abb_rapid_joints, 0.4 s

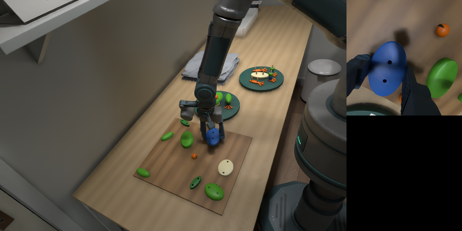R joints -9 45 117 0 14 87, 520 75 44, 8 1 -100, 97 21 8, 57. Torso joints 268. Base. Camera 302 673 748, 38 -65 -66, -92 -35 -18
MoveAbsJ [-8.7,44.7,116.5,-0.2,13.8,86.6], vmax, fine, tool0;
g_MoveTo 57.0;
Set_torso [268.4];
Set_base [0.0,0.0,0.0];

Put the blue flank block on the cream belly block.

MoveAbsJ [-6.7,33.1,118.6,3.5,23.4,69.7], vmax, fine, tool0;
g_MoveTo 52.5;
Set_base [0.0,-0.2,0.0];
